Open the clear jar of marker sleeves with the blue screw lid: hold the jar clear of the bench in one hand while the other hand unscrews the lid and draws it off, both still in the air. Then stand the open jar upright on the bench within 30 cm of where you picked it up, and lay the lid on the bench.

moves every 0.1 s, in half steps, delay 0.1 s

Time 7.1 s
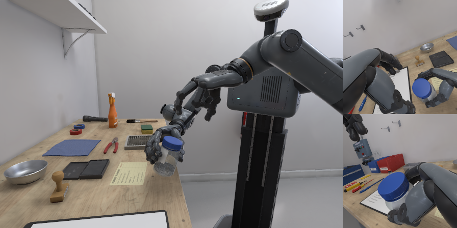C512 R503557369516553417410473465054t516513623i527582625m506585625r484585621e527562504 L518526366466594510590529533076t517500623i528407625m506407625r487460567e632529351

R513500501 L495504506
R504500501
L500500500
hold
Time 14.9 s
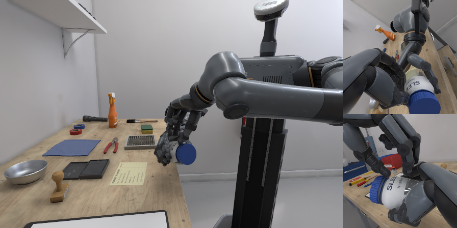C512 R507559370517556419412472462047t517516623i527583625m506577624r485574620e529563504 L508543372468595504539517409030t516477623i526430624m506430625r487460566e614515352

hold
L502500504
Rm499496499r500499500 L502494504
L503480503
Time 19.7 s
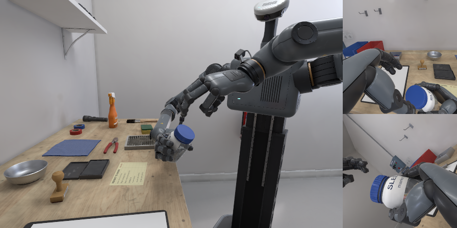C512 R508550368550493414415480452047t517517623i527584625m506578624r485573621e508546505 L520523362456584533579519558078t517501624i528406624m506406624r487460566e646473346

L496510505
L495522506503502500500
Rm500495499r500495499 L491536511
L485548514
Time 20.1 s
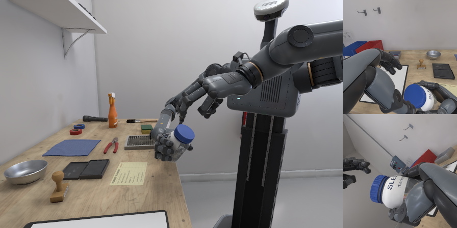C512 R508550368550493414415480452047t517517623i527584625m506578624r485577621e508546505 L518528364457583535580518557078t517501624i528406624m506406624r487460566e644475345

L480550517502500501500
Rm500494499r500502501 L480546517503500500500t500496500i499506500m500505500e470510498
L485536514t500490500i499512500m500510500
L491522511t500488500i499514500m500512500
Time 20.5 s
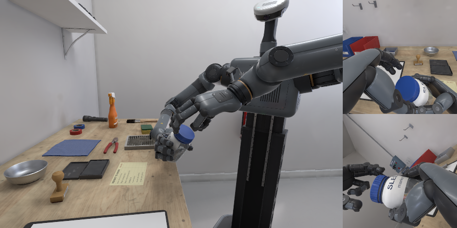C512 R507550368550493414415480452047t517517623i527584625m506578624r485575621e508546505 L514538367457583536580517557068t517497624i527412624m506411624r487460566e637477345

Rr500499500 L495512506t500489500i499513500m500512500
L497506503t500490500i499512500m500512500
Lt500490500i500499500m500511500
Lt501490499i500504500m500503499r500500499
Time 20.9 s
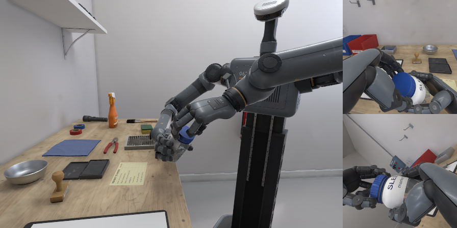C512 R508550368550493414415480452047t516517623i527584625m506578624r485575621e508546505 L513540368457583536580517558050t517488624i526423625m506422625r487460566e636478345

Lt502474495i499512498m500509496r500500497
Lt503462490i498520496m500517494
Lt503463490i498520496m500518495r500500497
Lt503461488i498524495m500522494r500500497
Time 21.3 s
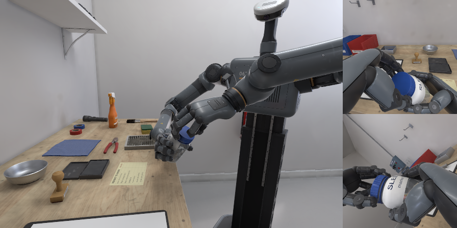C512 R508550368550493414415480452047t516517623i527584625m506578624r485575621e508546505 L514540368457583536580517557047t517485624i526422625m506421624r487460563e636478345

Lr500500497
Li498523495r500500497
L500500500
Lt504460488r500499497
R500498500500498500500
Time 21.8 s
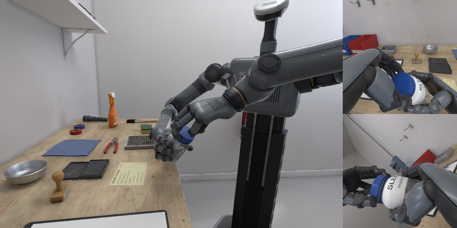C512 R508550368550493414415480452047t516517623i527584625m506578624r485575621e508546505 L514540368457583536580517558047t516486624i526423625m506422625r487459558e636478345

hold
Rt508535490 Lr500499499
Rt505522496i499482498m500497499
Rt501504500i500497500m500499500
Rt499499500i500501500m500501500r500501500
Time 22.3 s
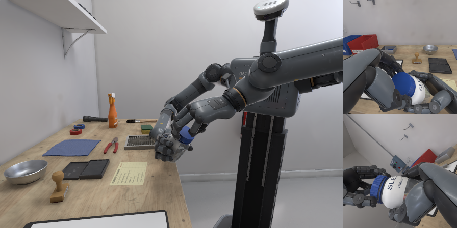C512 R508550368551493414415480452050t516515623i527585625m506578625r485575621e507545505 L514540368457583536580517558047t516486624i526423625m506422625r487458557e636478345

Rt500499500i500501500m500502500r500502500
Rt500499500i500502500m500502500r500503500
Rt501499500i500502500m500503500r500504500
Rt501491500i501507500m500507500r499509500 L500500500
Rt501485500i501511500m500512500r499514500
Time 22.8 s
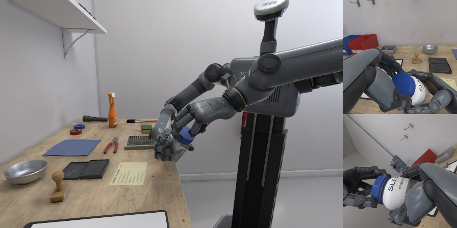C512 R508550368551493414415480451055t516513623i527588625m506581625r485579621e507545505 L514540368457583536580517558047t516486624i526423625m506422625r487458557e636478345

Rt501482500i501514500m500515500r499516500
Rt500487500i501511499m500513500r499514500
Rt500494500
Ri500499500
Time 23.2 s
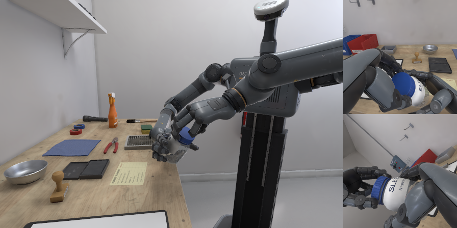C512 R508550368551493414415480451090t516494623i529603624m506598625r483598621e507545505 L513540368457583536580517557047t516486624i526423625m506422625r487458557e636478345

Ri500499500
hold
hold
R500502500502502501500 L500500500498500499500t506460488r500499499
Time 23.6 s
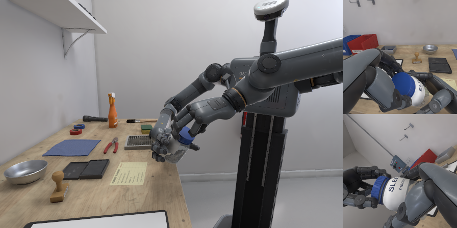C512 R508550368551493414415480451088t516493623i528597626m506600625r483600621e507545505 L513540368457583536580517557047t516486624i526423625m506422625r487458557e636478345

R499502502506504505500 L499500502496500499500
R497502503513506509500 L497502503493500496500
R495502503518508513500 L496502505490498496500
R495504503521512516500 L495504503487498494500
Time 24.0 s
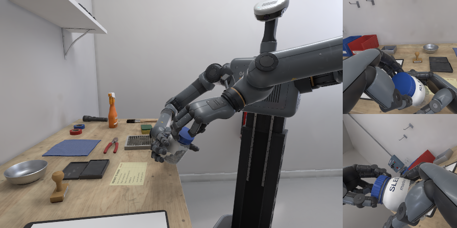C512 R507551368548502412414479453088t516493623i528597626m506600625r483600621e509546507 L513541368459585532580518557047t517486624i526423625m506422625r486457556e634477345

R496504502524512518500 L493504502485498492500
R497502500527512518500 L495506503485498492500
R496502502527512518500 L495506503484496494500
R496504502527512518500 L493506505484496494500
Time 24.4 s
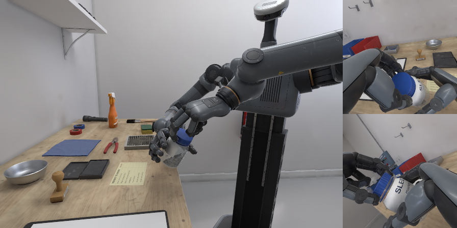C512 R505553369537527411413476456088t516493623i528597626m506600625r483600621e518555509 L512542368463591520580520556047t517486624i526423625m506422625r486457556e630476346

R494504500524512518500 L493504505485498492500
R494504500521512516500 L495504503487498494500
R496504502518510513500 L496504502488498495500
R499502502512506508500
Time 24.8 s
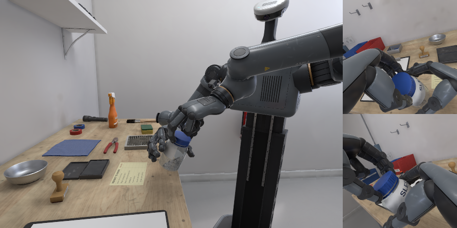C512 R504555369527544414412474459088t516493623i528597626m506600625r483600621e527561506 L511544369466593511580522555047t517486624i526423625m506422625r486457556e625474348

R500500500507502504500 L499500502497500497500
hold
hold
hold
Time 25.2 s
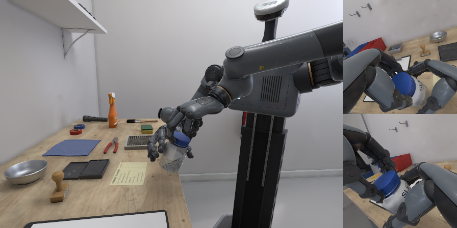C512 R504555370524549416412474460088t516493623i528597626m506600625r483600621e527561505 L510544369468594509581522555047t517486624i526423625m506422625r486457556e624474348

hold
hold
hold
Lt503459488m500520494
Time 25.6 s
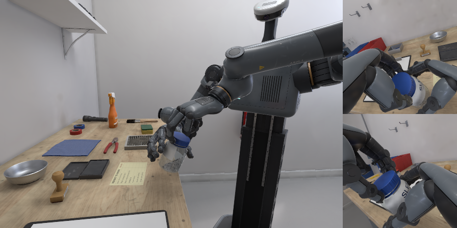C512 R504555370524549416412474459088t516493623i528597626m506600625r483600621e527561505 L510544369468594509581522555047t517486624i526423625m506422625r486457556e624474348

hold
R501500498
R501500496t500503500i500504499m500498500r500498500
R502498494t500506500i500501499m500495500r500495500
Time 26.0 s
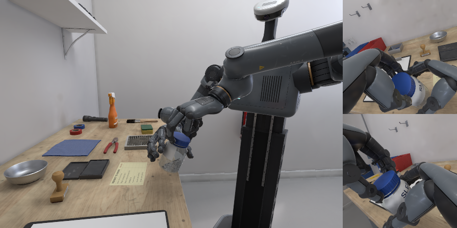C512 R504555369524549416412474459088t517494624i528597626m506599625r483599621e527562504 L510544369468594509581522555047t516486624i526423625m506422625r486457556e624474348

R502498494498500499500i500500499
R501498496t500505500i500500499m500495500r500495500
R500498497t500505500i500502498m500495500r500495500
R501500498t500505500m500495500r500495500
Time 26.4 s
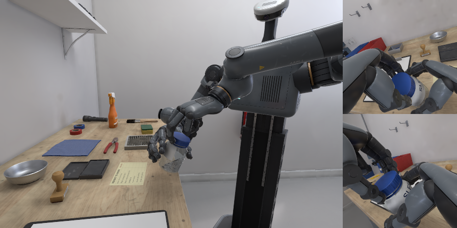C512 R504555368524548416412474460077t517500624i528594627m506594625r483594621e527562503 L510544369468594509581522555047t516486624i526423625m506422625r486457556e624474348

R501500498t500505500i501507498m500495500r500495500
Rt500505500m500495500r500495500
Rt500505500m500495500r500495500
Rt500505500m500495500r500495500 Lt506459488
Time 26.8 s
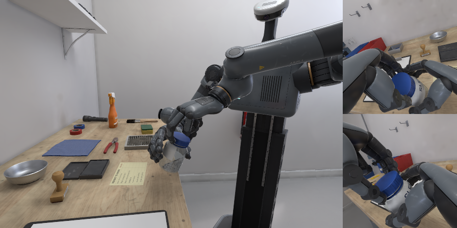C512 R504555368524548416412474460072t517506624i529602625m506587625r484587621e527562503 L510544369468594509581522555047t516486624i526423625m506422625r486457556e624474348

Rt500504500m500495500r500495500
Rt500499500m500499500r500501500
Rt501513499i499492502m500497499r500503500
Rt502529496i499483503m500493498
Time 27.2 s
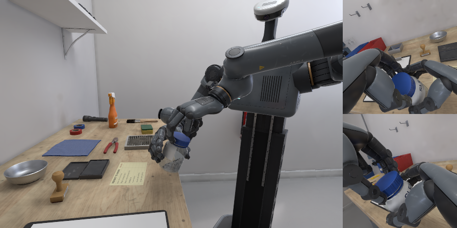C512 R504555368524548416412474460069t517508623i529602625m506584625r484585621e527562503 L510544369468594509581522555047t517486624i526423625m506422625r486457556e624474348

Rt503541491i498476503m500488498r500499500
Rt503537491m500486497r500493500
Rt504537490i499486499m500481497
Rr501492500
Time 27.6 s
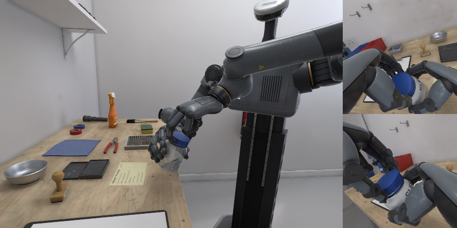C512 R504555368524548416412474460056t516514623i527588628m506586624r484588621e527562503 L510544369467594509581523555047t517486624i526423625m506422625r486457556e624474348

hold
Rt503538490i500491500 L503500500500498500500
L503500500506482500500
L502500501513464498500
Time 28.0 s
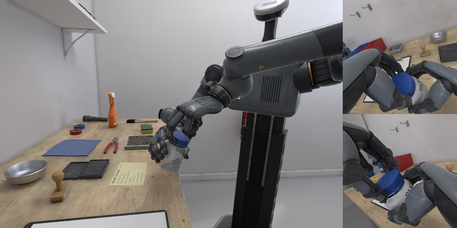C512 R504555368524548416413474459055t517514624i527585627m506585625r484587621e527562503 L510544369467594509579522557047t517486624i526423625m506422625r486457556e624474348

L500500500521444494500
L501500498527428494500e452496519
L501500498531412492500t514460488m500523492
L501500498535400491500
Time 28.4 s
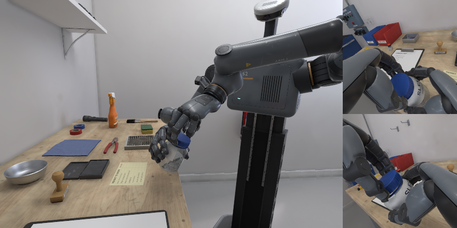C512 R505555368526549417413474458055t515514623i527585627m506586625r484588621e525561503 L510544368467594510540505591046t508485623i526424625m506420625r486457556e614474352

L503500500538396490500t517461489i498521495
L504500501536396492500
L504500501535398491500t505459487m500520493
L503500500535400491500m500518494
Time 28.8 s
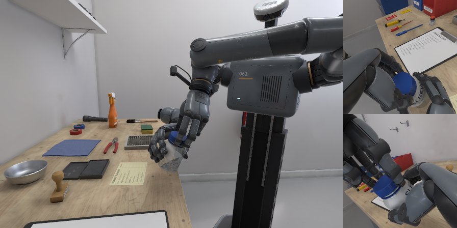C512 R504555368525548416413474459055t516514624i527585627m506586625r484588621e526562503 L510544368466594509474481595046t522487624i526423625m506424624r486457556e600479359

L503500500536400492500
L504500501536400492500t501459487
L504502501535402491500
Rt505538489i500491500 L504502501535402491500
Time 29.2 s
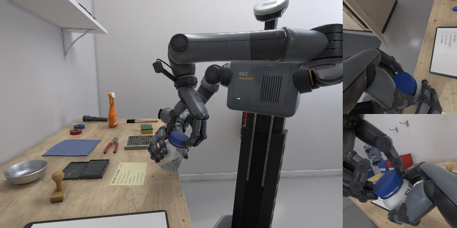C512 R504555368525548416412474460055t516514624i527585627m506586625r484588621e527562503 L510544368466594509416466543046t520486624i526423625m506424624r486457556e590487366

L504502501536400492500
L507500501536402492500
L507502501535402491500
L504502501535402491500
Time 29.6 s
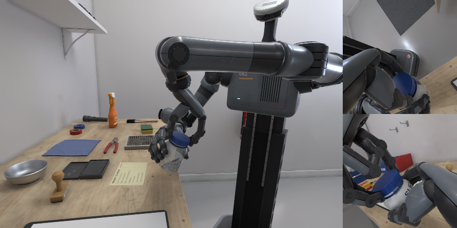C512 R504555368524548416413473459055t516513623i527585627m506585625r484587621e527562503 L511543368466594509411471465047t519487624i526424625m506424624r486457556e587495369

L504502501533402492500
L504504501535400493500t503458488
L504504501536400492500
L504502501536400492500
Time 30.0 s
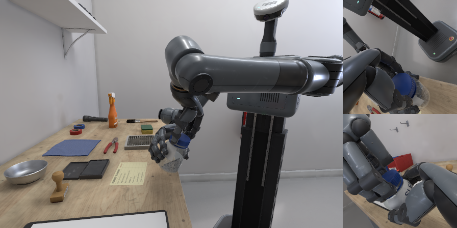C512 R504555368524548416413473459055t516513623i527584627m506585625r484587621e527562504 L511544368467594508460494408047t516488624i526425625m506424624r486457556e598505359

L503502503535400493500
L502502504535400493500
L502502504535400493500
L502502501532400494500t508458487i499519495m500519494
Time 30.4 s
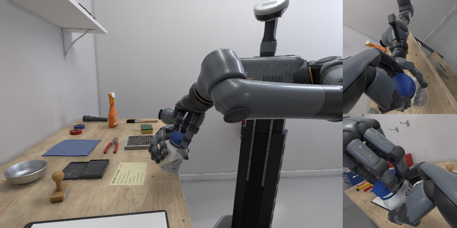C512 R504555368524548416413473459055t516513623i527585627m506585625r484587621e527562504 L511543368468594509543523413047t514487623i526425625m506423624r486457556e618515350

L502502501532402494500
L502500501531406495500e576466474
L503496503521436497500
L507490504
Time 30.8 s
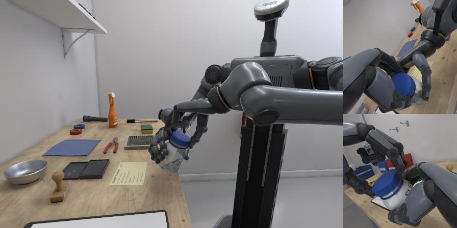C512 R504555368524548416413473459055t516514623i527585627m506585625r484587621e527562503 L511543368468594509585533459047t516486623i526424625m506422624r486457556e632511345

L506492502500496500500t507460488i498522495
L504498501499500502500
L503500503
hold
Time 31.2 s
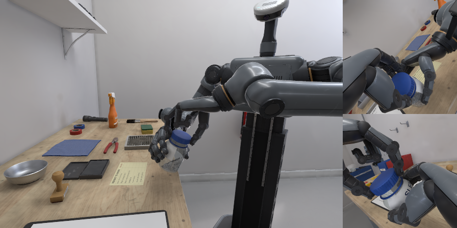C512 R504555368524548416413473460055t516514623i527585627m506585625r484587621e527562503 L511542368467594510587534465047t516486623i526423625m506422625r486457556e633510344

hold
hold
R494502500 L506494502
R495504503 L507486501
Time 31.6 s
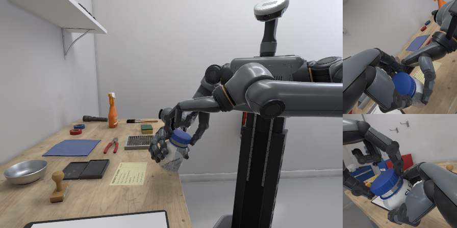C512 R504555368524548416413473460055t516514623i527585627m506585625r484587621e527562503 L511541368467594510587534464047t516486623i526423625m506422625r486457556e634510344

R491510511500500494500 L508478499497502500500
R489512522498500490500 L505474497495502496500
R483514544497500482500t503537490i500490501r500493499 L494488495495500488500
R476516564494500473500i500490500m500481495r500493499 L478506492493500481500
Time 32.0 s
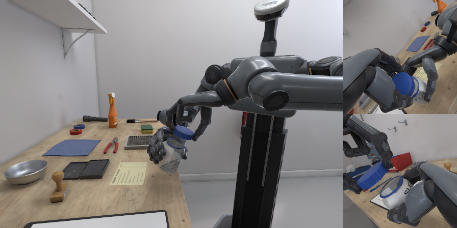C512 R503557371527546415411477460055t518514623i527586626m506585625r484587621e526559509 L513537367470595508588531463047t518486623i526423625m506423624r486457556e632506344

R471522578492502469500i500489500r500493499 L460530488491500474500
R471528581492500469500t502537490i500489500r500492500 L450550488491500468500
R476540570494500473500i500490501r500492500 L454564489491500471500
R480548557496500480500i500490501r500492500 L463572491493500478500
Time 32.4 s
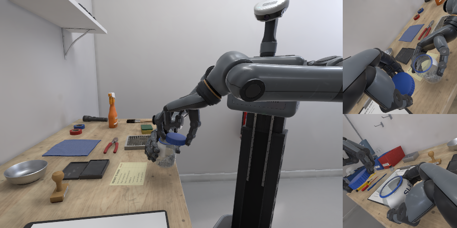C512 R497562388535534413408494461055t519514623i527586626m506585625r484586621e520546526 L504546365491600503592510462047t518486623i526423625m506423624r486457556e615503349

R488548538496500489500i500489500r500492500 L478586492496500486500
R493544520500500494500t501537490i500488500 L491594495498500493500
R501532508500500497500i500489500 L500596497
R502518501t501529494i500492500m500486497r500494500 L501588498
